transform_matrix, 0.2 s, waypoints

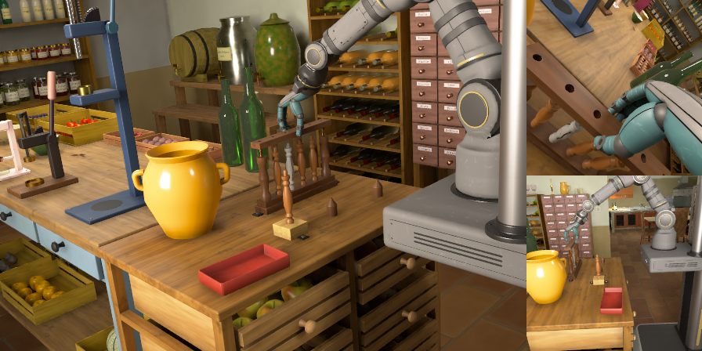R 580 5 177, 0 0 -100, 100 1 0, 27, tips 13 19 104, 18 58 105, 3 59 105. Base. Camera -444 978 506, 73 -62 -30, -66 -74 -10
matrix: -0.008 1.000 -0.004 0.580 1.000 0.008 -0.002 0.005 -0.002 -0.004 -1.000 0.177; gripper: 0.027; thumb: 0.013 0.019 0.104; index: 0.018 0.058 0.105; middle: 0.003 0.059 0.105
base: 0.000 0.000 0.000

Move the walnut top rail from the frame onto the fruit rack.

matrix: -0.009 1.000 -0.005 0.580 1.000 0.009 -0.003 0.005 -0.003 -0.005 -1.000 0.188; gripper: 0.012; thumb: 0.014 0.038 0.099; index: 0.018 0.045 0.102; middle: 0.003 0.052 0.103
